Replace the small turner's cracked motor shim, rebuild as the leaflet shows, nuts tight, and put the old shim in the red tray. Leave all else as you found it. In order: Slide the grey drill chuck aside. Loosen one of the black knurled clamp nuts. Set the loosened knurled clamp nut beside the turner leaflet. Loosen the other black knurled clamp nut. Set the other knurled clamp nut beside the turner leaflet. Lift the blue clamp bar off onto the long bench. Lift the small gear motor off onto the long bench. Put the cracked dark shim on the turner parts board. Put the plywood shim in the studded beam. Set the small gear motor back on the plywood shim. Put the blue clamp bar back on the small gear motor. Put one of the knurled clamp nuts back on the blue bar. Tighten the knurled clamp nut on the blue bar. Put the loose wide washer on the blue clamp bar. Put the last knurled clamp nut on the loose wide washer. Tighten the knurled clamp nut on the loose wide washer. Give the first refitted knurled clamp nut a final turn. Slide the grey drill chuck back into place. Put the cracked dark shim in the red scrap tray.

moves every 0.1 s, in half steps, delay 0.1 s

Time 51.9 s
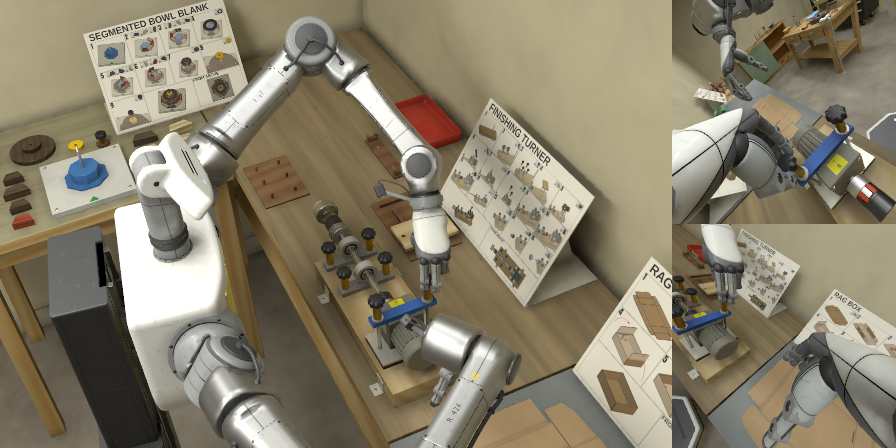C542 R526811490476597506574515565104t509490633i525612635m506613635r489613631e483766393 L518820561500600500486500599023t515470634i526433636m507431635r489454560e465731643

L496498502t500481494
Lt500481494
Lt500481494
Lt500481494
Lt500481494
L496496502t500481495
L496494502t500481495
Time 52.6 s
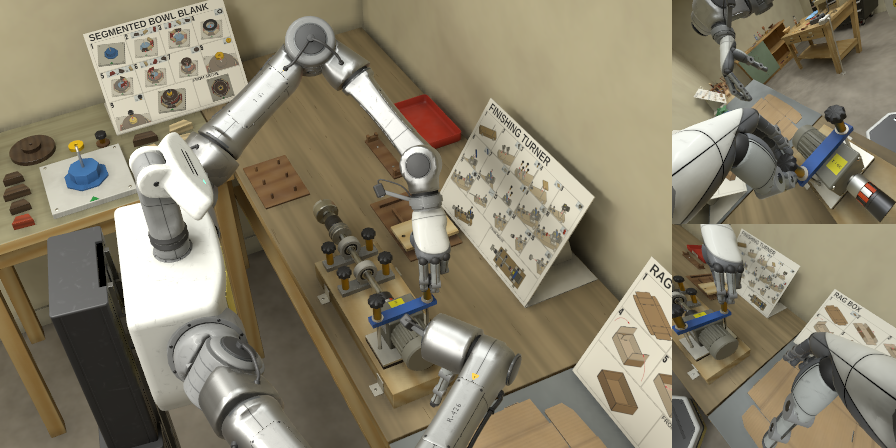C542 R526811490476597506574515565104t509490633i525612635m506613635r489613631e483766393 L518820561500600500486500599023t515470634i526433636m507431635r489454560e465731643

L497492501t500481494
L497490501t500481494
Lt500481494
Lt499481494
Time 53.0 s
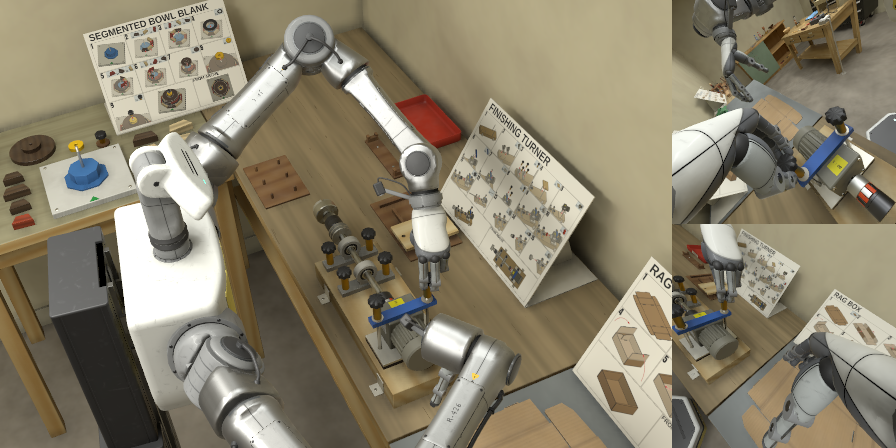C542 R526811490476597506574515565104t509490633i525612635m506613635r489613631e483766393 L518818561500600500486500599023t515470634i526433636m507431635r489454560e464731643

Lt499481494
Lt499481494
L496496502t499481494
L499482506500504500500t499481494
L503468514500510500500t499481495
L515466537500534500500t499481495
